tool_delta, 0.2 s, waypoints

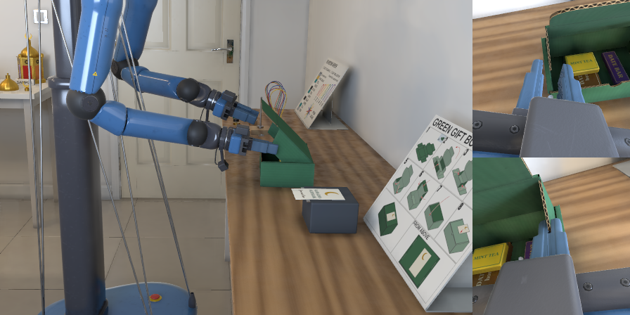R 114 393 1526, 99 16 -5, -6 3 -100, 2. L 62 348 1743, 93 34 -13, -22 25 -94, 22. Base. Camera 1304, 1 27 96, 100 -2 0

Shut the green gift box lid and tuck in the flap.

R498500500500499500498 L515497484491490521500 B500499500
